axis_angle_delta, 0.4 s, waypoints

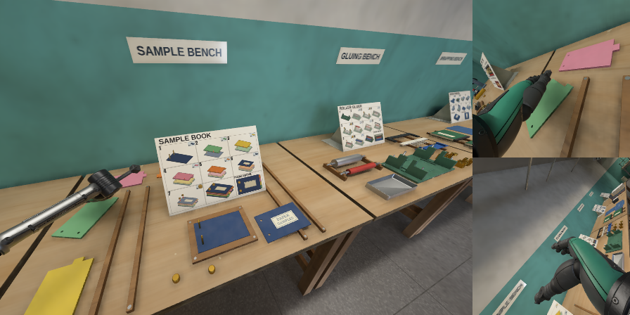R 202 -319 1459, 90 44 8, 41 -89 20, 96, tips 15 -12 123, 21 106 124, 4 106 125, -13 107 122, -28 104 102. L 596 429 862, 8 14 -99, -50 -85 -16, 28, tips 56 -104 74, 26 -140 101, 5 -153 102, -17 -142 101, -40 -123 85. Base. Camera 139 -9 1338, 85 -9 -53, -10 -100 1

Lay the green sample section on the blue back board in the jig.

right position: 0.0 0.0 0.0
left position: 0.1 0.0 -2.9; rotation: 0.32 -0.94 -0.08 0.4; gripper: 2.8; index: 0.0 -0.2 -0.3; middle: 0.0 0.0 0.0; ring: 0.0 -0.3 -0.5; little: 0.0 0.0 0.0
